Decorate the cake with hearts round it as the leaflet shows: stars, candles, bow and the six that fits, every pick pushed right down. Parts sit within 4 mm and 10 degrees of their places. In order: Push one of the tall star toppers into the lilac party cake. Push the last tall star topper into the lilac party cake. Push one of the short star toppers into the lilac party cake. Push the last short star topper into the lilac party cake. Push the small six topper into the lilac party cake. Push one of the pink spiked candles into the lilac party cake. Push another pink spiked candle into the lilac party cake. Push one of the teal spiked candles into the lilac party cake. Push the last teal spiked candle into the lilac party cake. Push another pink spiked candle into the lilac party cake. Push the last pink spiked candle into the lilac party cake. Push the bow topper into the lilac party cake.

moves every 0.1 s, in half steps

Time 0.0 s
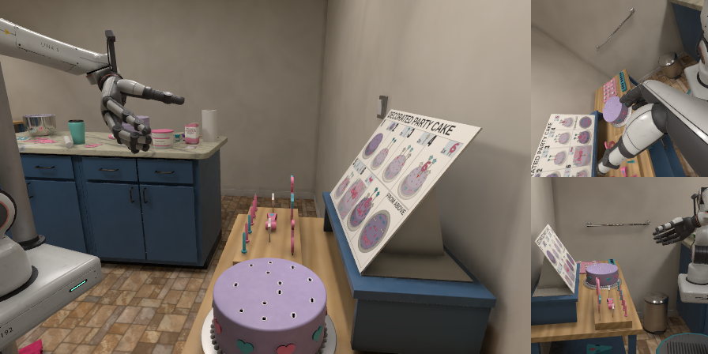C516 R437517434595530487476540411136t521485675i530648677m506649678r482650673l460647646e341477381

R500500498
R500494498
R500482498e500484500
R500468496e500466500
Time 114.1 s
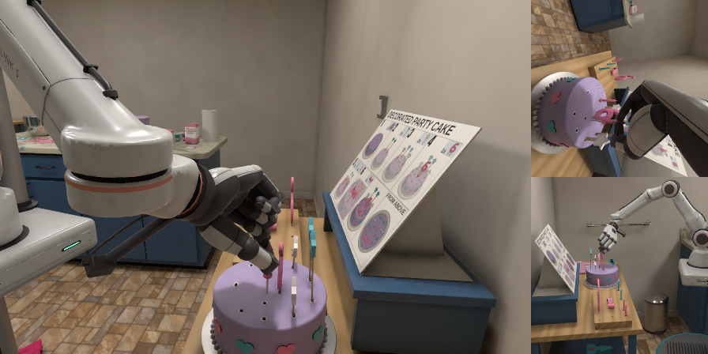C516 R504563356570570514488492599000t524552655i526578657m509562600r486558589l470556580e393466365

R504512486
R502508492
hold
R498500500
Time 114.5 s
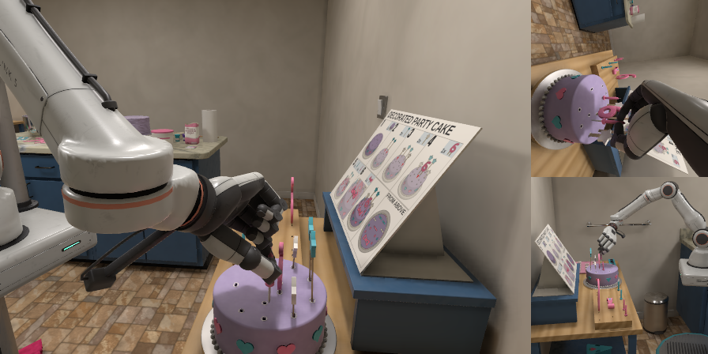C516 R505564354570570514488492599000t524552655i526578657m509562600r486558589l470556580e394468364

hold
hold
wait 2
R498498502
hold
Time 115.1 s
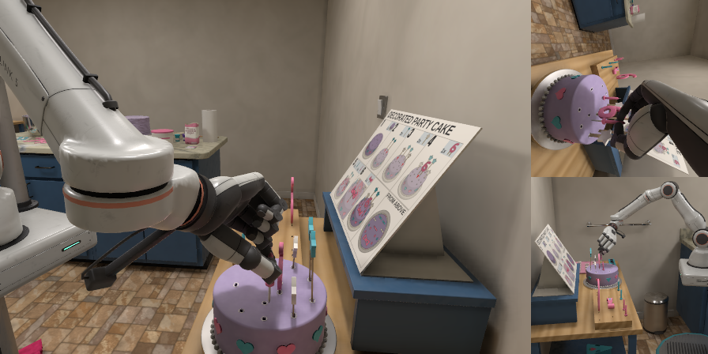C516 R505564355570570514488492599000t524552655i526578657m509562600r486558589l470556580e394468364

R498498502
hold
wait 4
R492500502500498500500
R484502504
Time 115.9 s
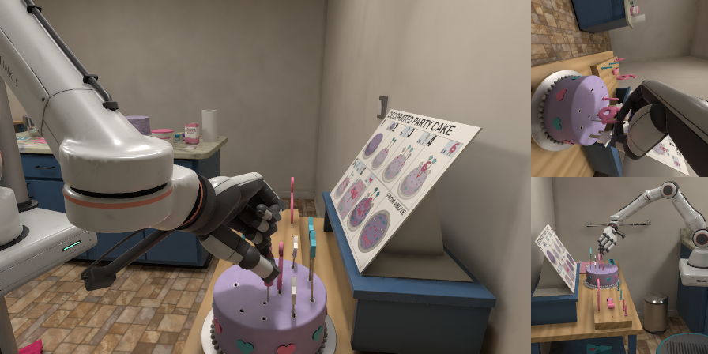C516 R504565355570570514487492599000t524552655i526578657m509562600r486558589l470556580e394468364

R482504506502500498500
R486504506
R494506504
R502504504
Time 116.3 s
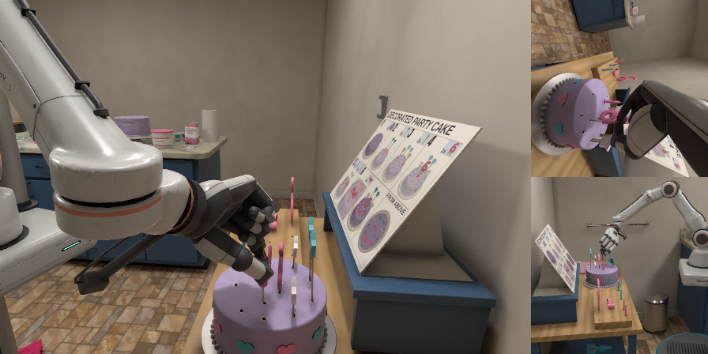C516 R502566356571569515488492599000t524552655i526578657m509562600r486558589l470556580e393467364

R504504506
R504504508
R504504506
R504504506
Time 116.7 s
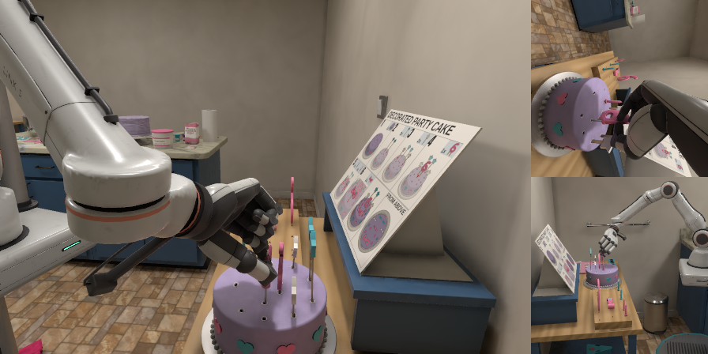C516 R503567357570569515488491599000t524552655i526578657m509562600r486558589l470556580e394468364

R500502502
R494502498
R492502496
R494502498
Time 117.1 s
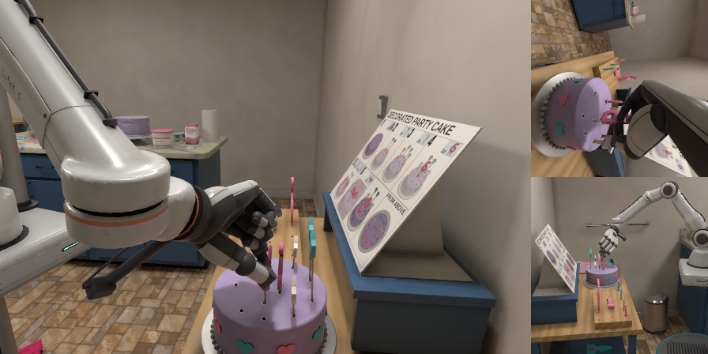C516 R503568357571569515488491599000t524552655i526578657m509562600r486558589l470556580e394468364

hold
hold
R498498500
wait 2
R498504500502498500500
R498510500502498502500
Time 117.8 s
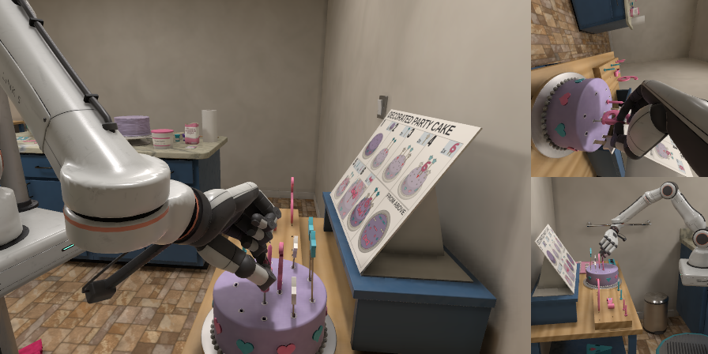C516 R503569357570569516487491599000t524552655i526578657m509562600r486558589l470556580e395468363

R498514500
R498512500
R498514500
R498512500
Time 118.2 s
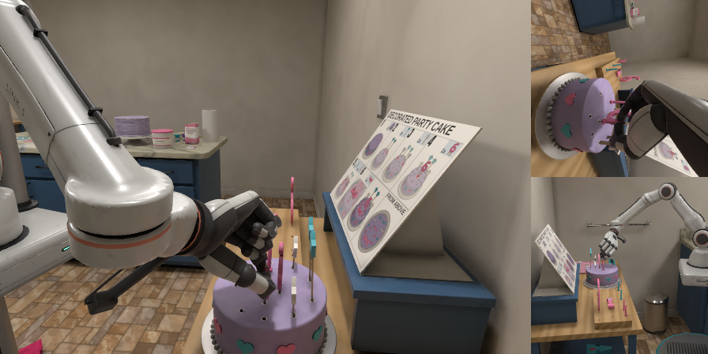C516 R503573357570570516487490599000t524552655i526578657m509562600r486558589l470556580e396470362

R498510500
R498508500t500501500
R498504500i500499500
R498500502t500499500i500501500
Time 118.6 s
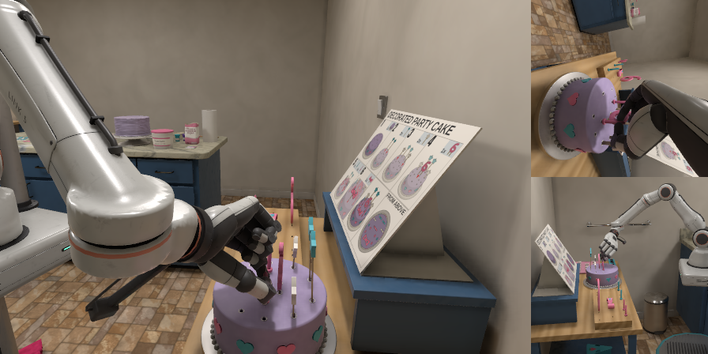C516 R503574357570570516487490599000t524552655i526578657m509562600r486558589l470556580e397471362

R498500502t500498500i500502500
Rt500498500i500502500
Rt500497500i499503500
Rt500495500i499507500m500500502r500500502l500500502
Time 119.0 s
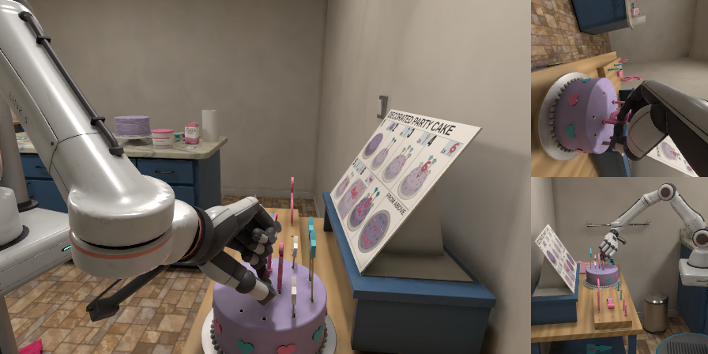C516 R503575357570570516487490599001t524549655i526581657m509562600r486558589l470556580e397471362

Rt500497500m500500503r500500503
Rm500500503l500500503
R496496500m500500503r500500503
Rl500499502
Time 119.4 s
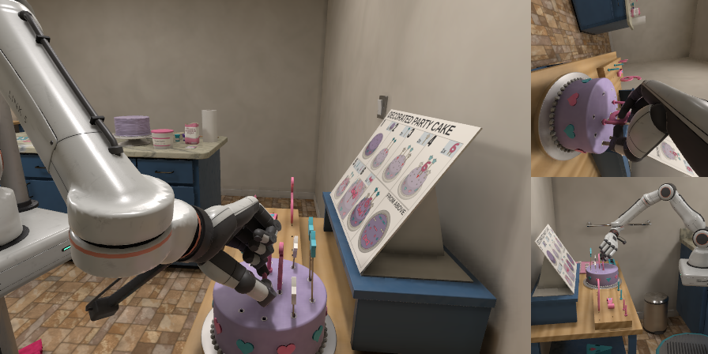C516 R503574357570570516487490599006t524547655i525587657m509562604r486557593l470556584e397471362

R496494500i500500499
R494492500m500500501
R492488498
R488480498t500499500i499501500
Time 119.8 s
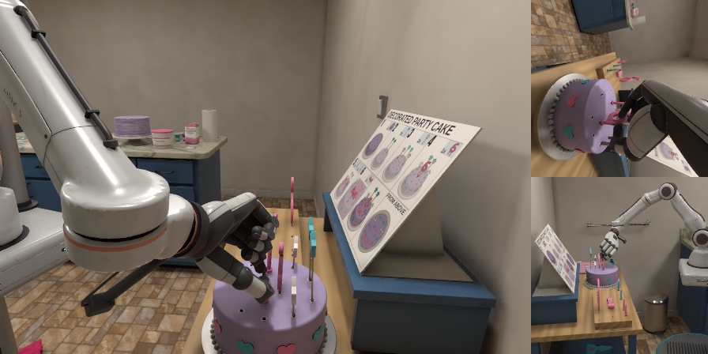C516 R502572357570570516487491599006t524547655i525587656m509562605r486557594l469555585e396470362

R482470498
R476462503500502500500
R472464519500506502500
R471470541500512506500
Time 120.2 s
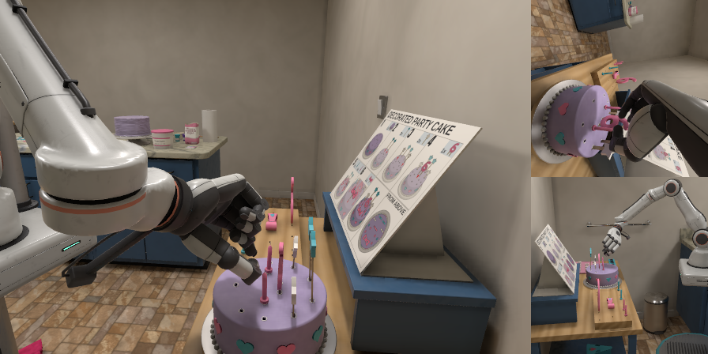C516 R497565359570571514490490599007t524546655i525587657m509562605r486557594l469555585e390464366

R470478571498516508500
R468486593498518508500
R469500607500522510500
R473512607500522510500
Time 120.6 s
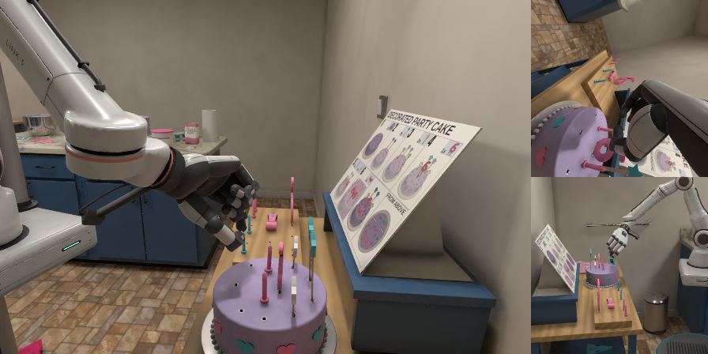C516 R490565379565576502507491599007t524546655i525588657m509562605r486557594l469555585e378455379

R477520609500522510500
R479526611502522510500
R483532608502522510500
R485538604502520508500
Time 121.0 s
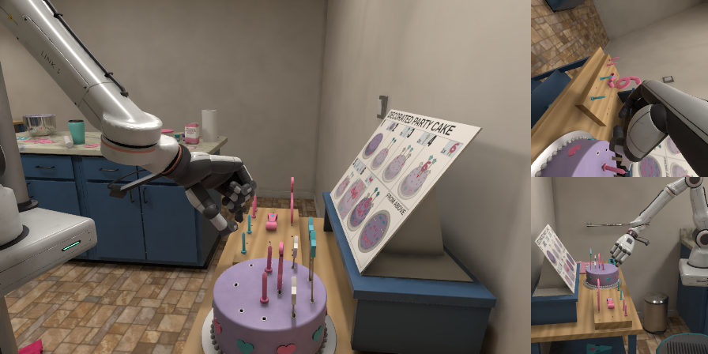C516 R486572402558581491525492596007t524546655i525588657m509562605r486557594l469555585e371451390

R487540598504520508500
R490538584504518506500
R494536568504514504500
R497530548502510504500
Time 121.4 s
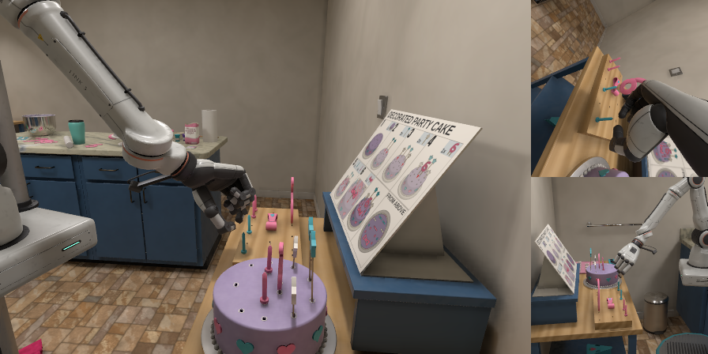C516 R484581419552584485539492592007t524546655i525588657m509562605r486557594l469555585e372451395

R503522528502506502500
R502518516
R502514508
R502508502
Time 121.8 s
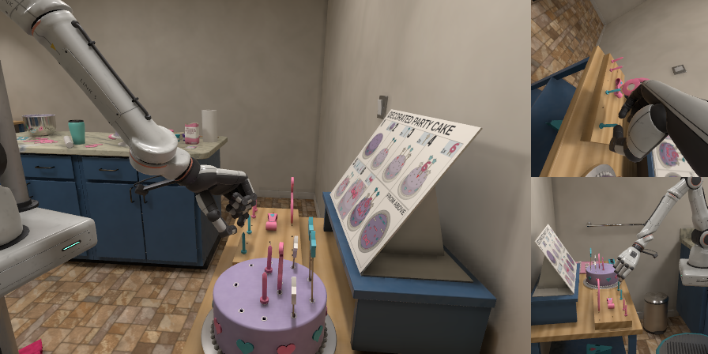C516 R485585422551585485540492591007t524546655i525588657m509562605r486557594l469555585e376453397

hold
hold
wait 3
R498498498
R498498496
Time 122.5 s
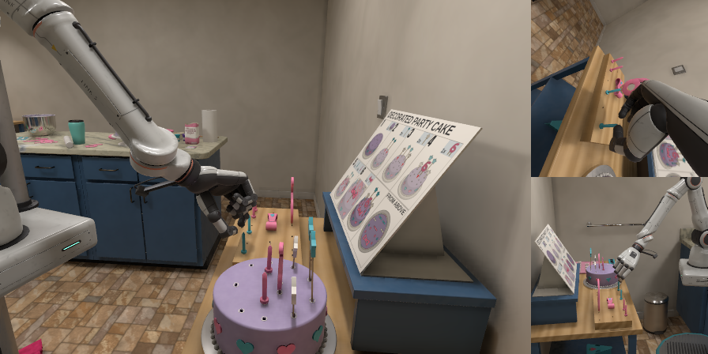C516 R485585423551584485540492591007t524546655i525588657m509562605r486557594l469555585e376453397

hold
hold
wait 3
R504506498
R510512498
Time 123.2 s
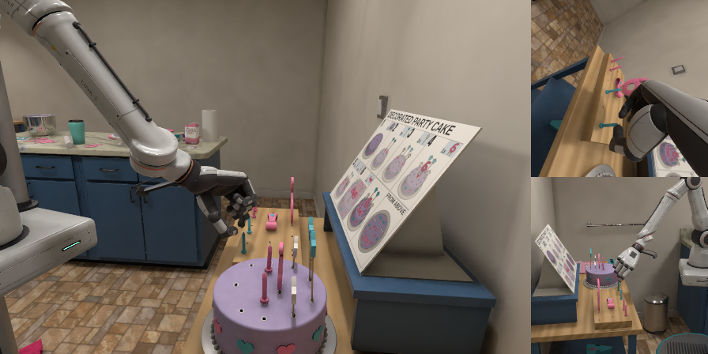C516 R486585422552584485540492591007t524546655i525588657m509562605r486557594l469555585e377453397

R514518498502500498500
R514520498
R512520496
R508516496t500503500i500497500
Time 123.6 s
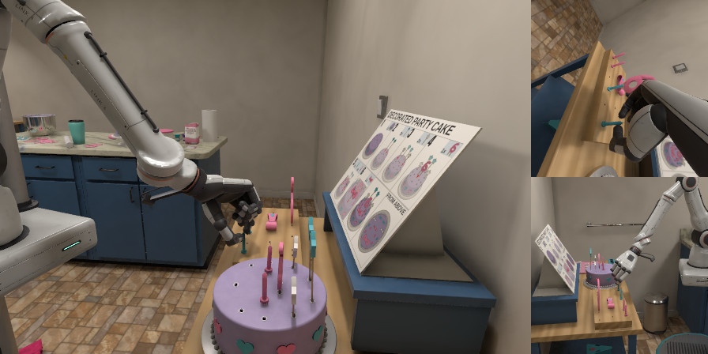C516 R489590422552584486540491591007t524546655i525588657m509562605r486557594l469555585e383455397

R504512496t501506500i501495500
R502504498i501495500
Ri500495500
Rt500502500i500495500
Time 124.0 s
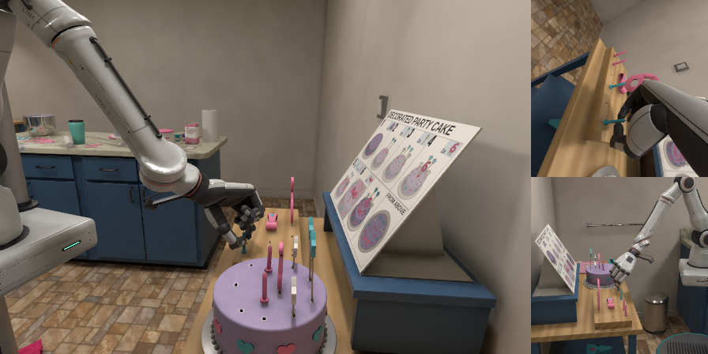C516 R490592421552584486540491591000t525551655i526582657m509562605r486557594l469555585e386456397

Rt500503500i501495500
Rt500503500i501495500
Rt500500499i500499499
R498500498t500500499i500499499m500500498r499500498l501501498
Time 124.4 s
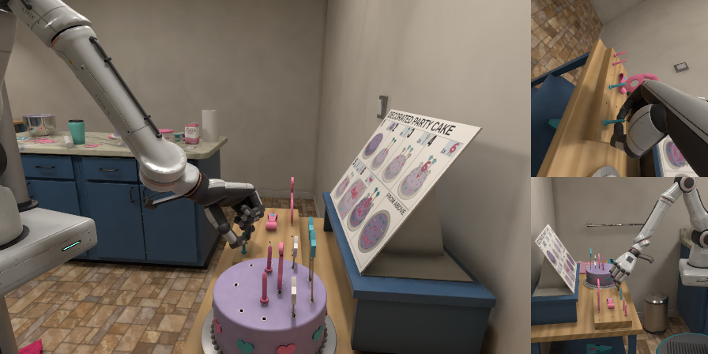C516 R490592422552584486540491591000t525553655i526579657m509562605r486557594l469555585e385456397

R498498498m500500496r499500497l501501497
R498488498t500502499i500498499r500500496
R498478498m500500497l500500498
R498470498
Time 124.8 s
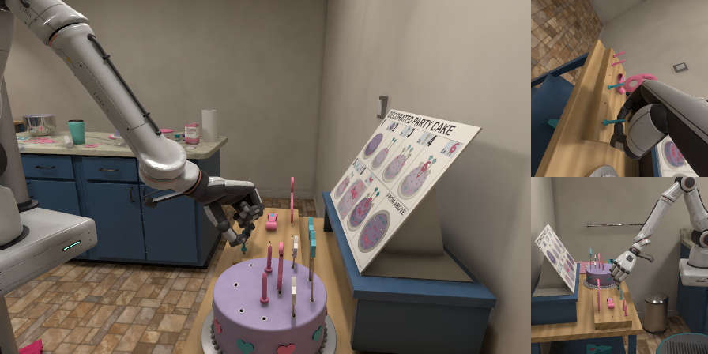C516 R490590421552584486540491591000t525552654i526578657m509562601r486557590l470556581e384456397

R498466498
R500462498
R502458496
R506450484500506500500
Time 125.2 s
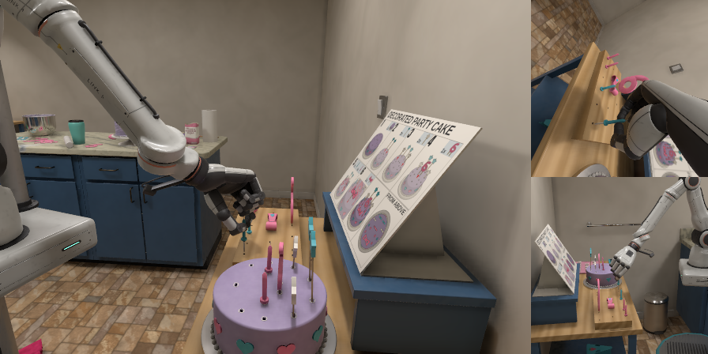C516 R490582421552584486540491591000t524553654i526578657m509562600r486557589l470556581e378453396

R511442470500512500500
R521432451500518500500
R526432437498522500500
R532438423498522500500
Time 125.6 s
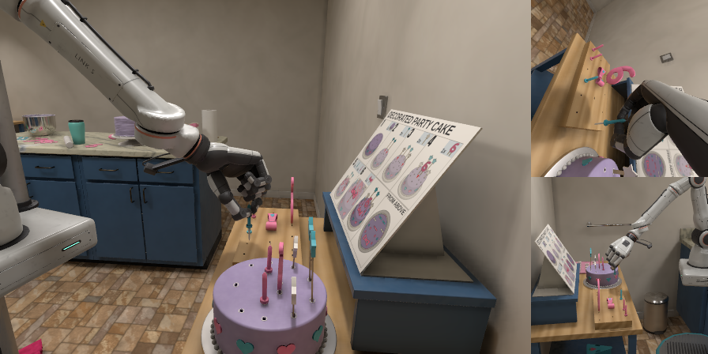C516 R495568411550584479551491586000t524553654i526578657m509562600r486557589l470556581e369451395

R534452413500524500500
R534470409500524500500
R530486417498520500500
R524498431498518500500
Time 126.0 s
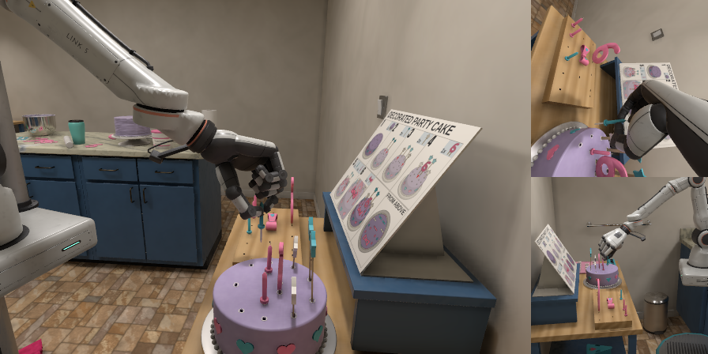C516 R502561392546584472564491576000t524553654i526578657m509562600r486557589l470556581e370451393

R519506447498514500500
R511512466498508498500
R505512480
R500510490
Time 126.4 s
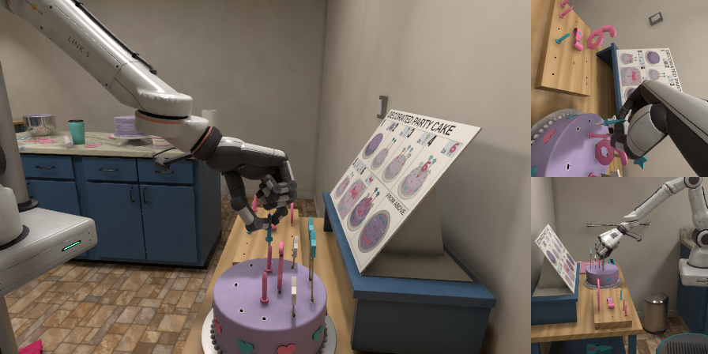C516 R505564383544584468569491572000t524553654i526578657m509562600r486557589l470556581e374452391

R500506494
hold
hold
hold
hold
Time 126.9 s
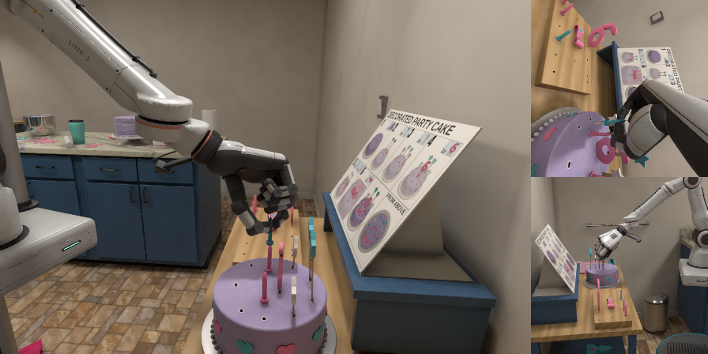C516 R505565383544584468569491572000t524553654i526578657m509562600r486557589l470556581e374452391

hold
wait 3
R496500504502500500500
R494504508504500500500
R494510510506500500500
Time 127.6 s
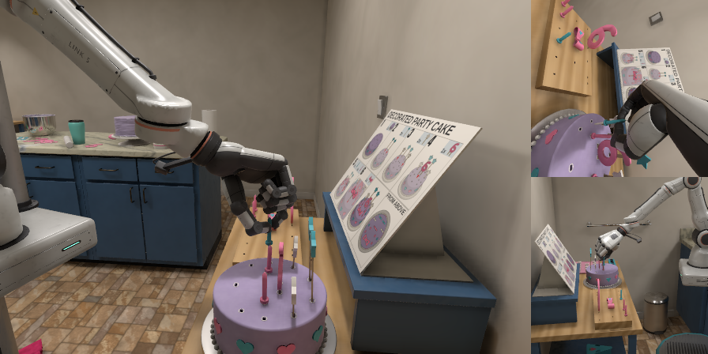C516 R505566384544585470569490571000t524553654i526578657m509562600r486557589l470556581e374452391

R496512510506500498500
R500510506
R502506500
R504504498
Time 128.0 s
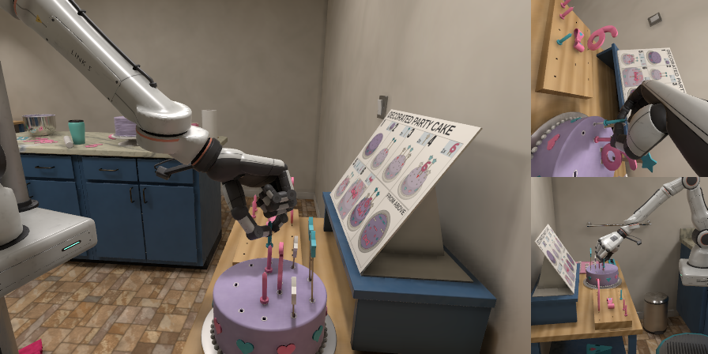C516 R505568385544585471569488571000t524553654i526578657m509562600r486557589l470556581e376453391

R504502498
R504502498
R502504498
R498504500
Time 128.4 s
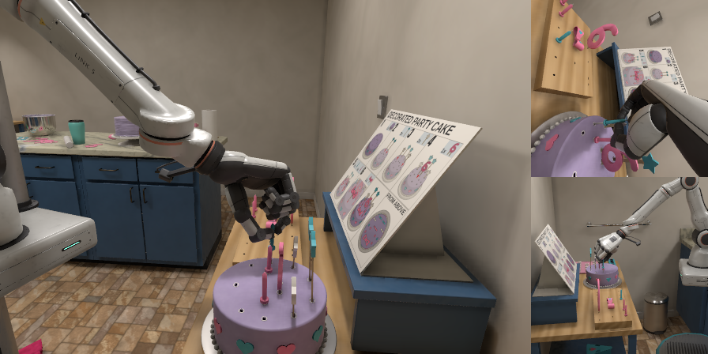C516 R506569385544585471569488571000t524553654i526578657m509562600r486557589l470556581e378453390

R494504500
R494502500
R496500500
hold
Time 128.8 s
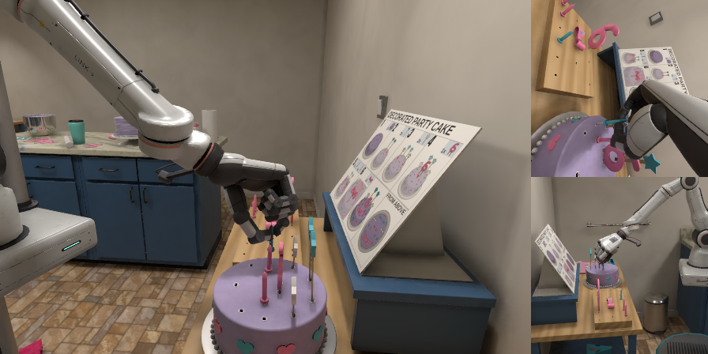C516 R506570385545585471569488571000t524553654i526578657m509562600r486557589l470556581e378453390

hold
R496498498
hold
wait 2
R498504500500498500500
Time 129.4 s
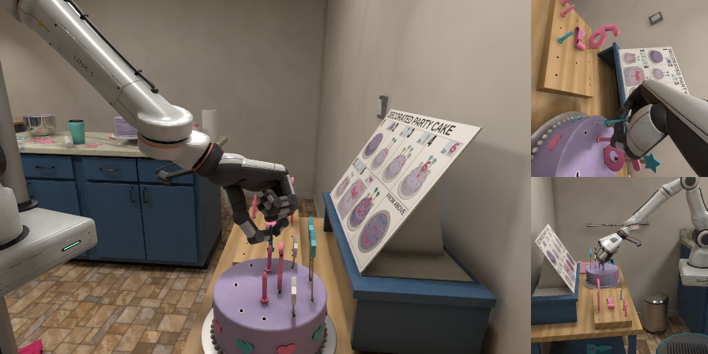C516 R506570385545585471569488571000t524553654i526578657m509562600r486557589l470556581e378453390

R498510500
R498514498
R498514498
R498514498
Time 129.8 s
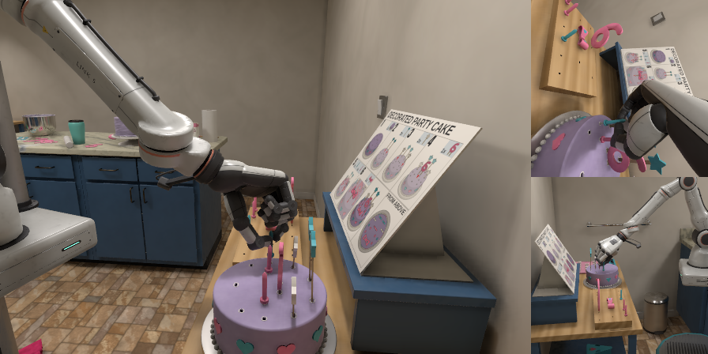C516 R506574385545585472569488572000t524553654i526578657m509562600r486557589l470556581e380454390

R498514500
R496510500
R496506500i500499500
R498504498t500501500
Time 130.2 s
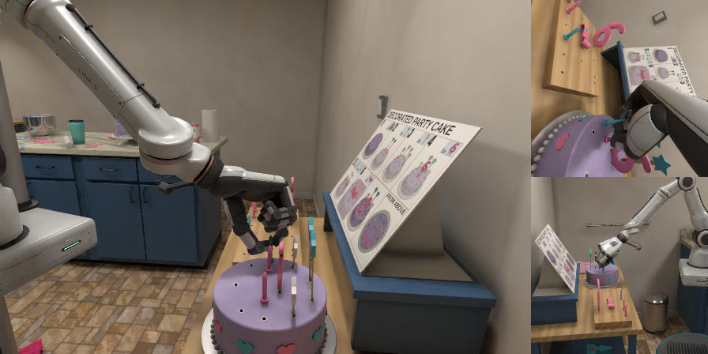C516 R506576385545585472569488572000t524553654i526578657m509562600r486557589l470556581e382455390

Rt500499500i500501500
Rt500498500
R498500500t500497500i500502500
Rt500497500i499503500
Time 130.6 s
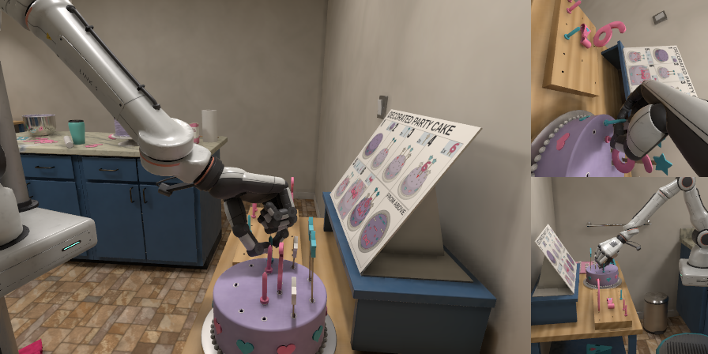C516 R506577385545585472569488572000t524550654i526580657m509562600r486557589l470556581e382455389

Rt500495500i499507500m500500501r500500501l500500501
Rt500497500m500500503r500500503l500500502
Rt500499500l500500502
R496498500m499500503r500500503l501500502
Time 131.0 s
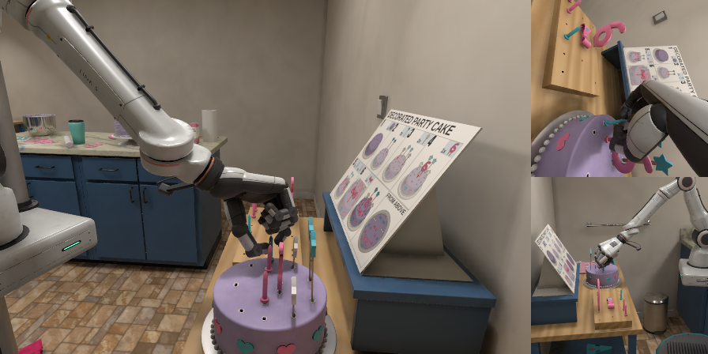C516 R506576385545585472569488572006t524547654i525586657m509562603r486557592l469556583e382455389

R494496500
R494496500m500500502l501499501
R492494502
R490494504
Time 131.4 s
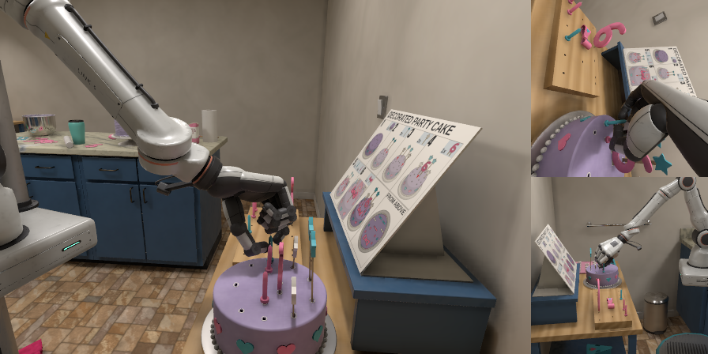C516 R505576385545585472569488572005t524547654i525587657m509562605r486557594l470555584e381455390

R482488508t500499500i500501500
R470480515500498500500
R457472525500494498500
R447468541498482498500
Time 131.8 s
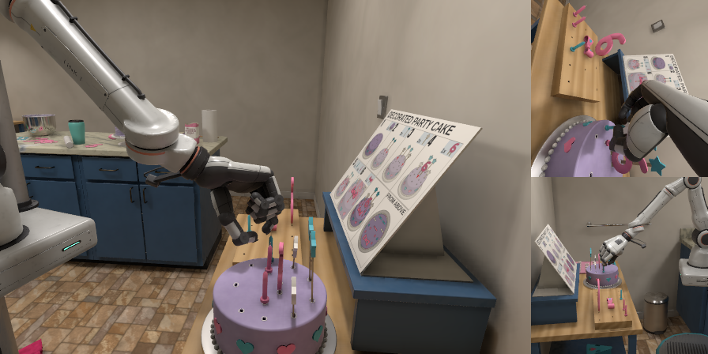C516 R498571390547584473566487574007t524546654i525588657m509562605r486557594l470555584e374452391

R446468559496470498500
R454476573496466498500
R462484583496464498500
R474494589498464498500
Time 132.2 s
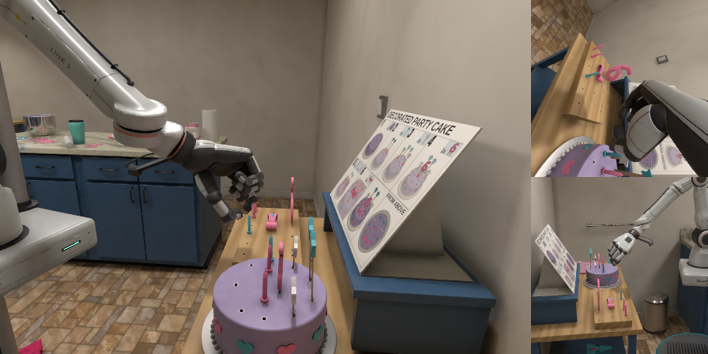C516 R489566408555582483544489589007t524546654i525588657m509562605r486557594l470555584e365450394

R482502592498464498500
R490512592498464498500
R494518592500464498500
R496526590500464496500
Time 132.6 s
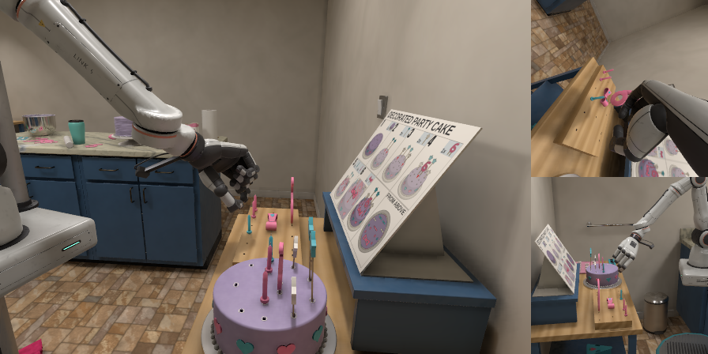C516 R488569426559581494523491597007t524546654i525588657m509562605r486557594l470555584e369450396

R500534586500464494500
R502542578502466496500
R504544566502468496500
R505538548502474496500
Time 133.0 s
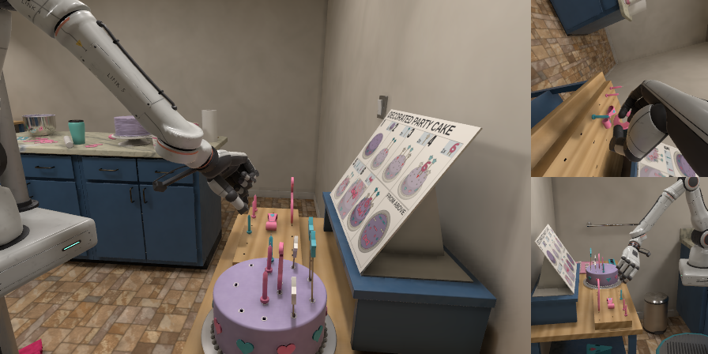C516 R489578445561578509495492600007t524546654i525588657m509562605r486557594l470555584e381455399

R503532532502482498500
R502524518502490498500
R502518510502494498500
R502512506
